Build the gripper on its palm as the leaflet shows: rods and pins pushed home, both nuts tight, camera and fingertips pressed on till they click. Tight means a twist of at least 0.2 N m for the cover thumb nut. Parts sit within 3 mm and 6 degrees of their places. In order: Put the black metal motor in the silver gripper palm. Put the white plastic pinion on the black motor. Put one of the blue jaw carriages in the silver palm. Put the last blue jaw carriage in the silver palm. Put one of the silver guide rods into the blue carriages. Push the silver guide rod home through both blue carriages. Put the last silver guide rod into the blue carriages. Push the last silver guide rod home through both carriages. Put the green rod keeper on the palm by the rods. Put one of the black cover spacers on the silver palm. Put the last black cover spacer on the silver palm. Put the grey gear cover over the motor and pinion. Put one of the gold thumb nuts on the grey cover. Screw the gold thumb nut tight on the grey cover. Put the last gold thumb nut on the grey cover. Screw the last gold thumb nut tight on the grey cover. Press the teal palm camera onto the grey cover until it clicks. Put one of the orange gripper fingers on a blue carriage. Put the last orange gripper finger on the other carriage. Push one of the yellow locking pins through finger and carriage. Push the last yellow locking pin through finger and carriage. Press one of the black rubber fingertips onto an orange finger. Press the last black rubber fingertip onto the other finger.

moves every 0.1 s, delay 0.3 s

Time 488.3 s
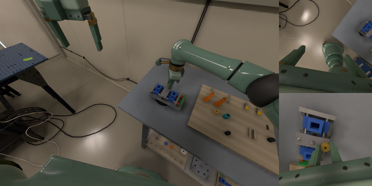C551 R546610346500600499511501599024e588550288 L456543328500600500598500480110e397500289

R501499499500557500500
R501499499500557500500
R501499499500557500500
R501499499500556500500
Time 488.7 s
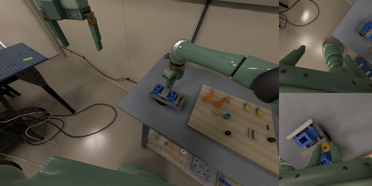C551 R546610346500600499587501550024e588545288 L456542328500600500598500480110e397500289

R501499499500557500500
R501499499500556500500
R501499499500557500500e497486501
R501499499500557500500
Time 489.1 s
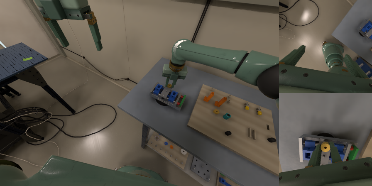C551 R546610346499600499595500468024e588541288 L456542328500600500598500480110e397500289

R501499499500544500500
R501499499500522500500
hold
hold
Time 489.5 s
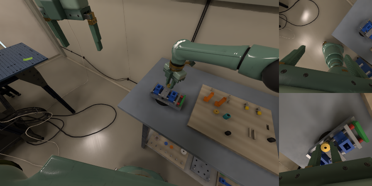C551 R546610346499600499540500408024e587536289 L456543328500600500598500480110e397500289

R501499499500499500515
R501499499500499500510
hold
hold
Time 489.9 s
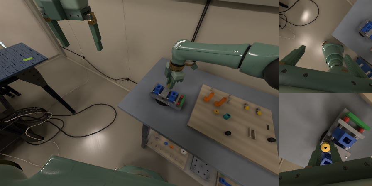C551 R546610346499600499521500402024e587535289 L456543328500600500598500480110e397500289

R499500499500496500500
R499500499500476500500
R500499500500454499500
R501500500500443499500
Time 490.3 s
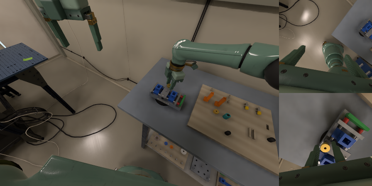C551 R546610346499600499522500402034e587535289 L456543328500600500598500480110e397500289

R500500500500441500500
R500500499500442500500
R501499499500442500500e502508499
R500499500500442500500
